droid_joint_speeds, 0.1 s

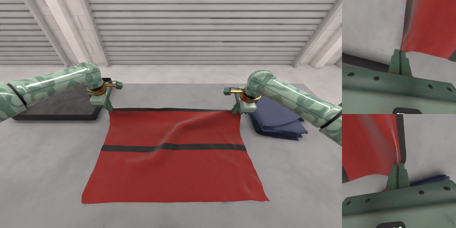R joints 68 46 -65 86 89 -93 -27, 585 -305 878, 26 0 -97, 97 1 26, 3. L joints 86 40 -91 71 106 -87 -32, 603 295 879, 12 0 -99, -99 0 -12, 2. Torso joints 316. Base. Head 0 49. Camera 153 0 1349, 66 0 -75, 0 -100 0

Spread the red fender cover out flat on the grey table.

[0.04, 0.26, 0.03, 0.44, 0.14, -0.14, 0.23, 0.95, 0.15, 0.41, -0.04, 0.88, -0.29, 0.00, 0.53, 1.00, 0.000, 0.000, 0.000, 0.00, 0.00, 0.00]
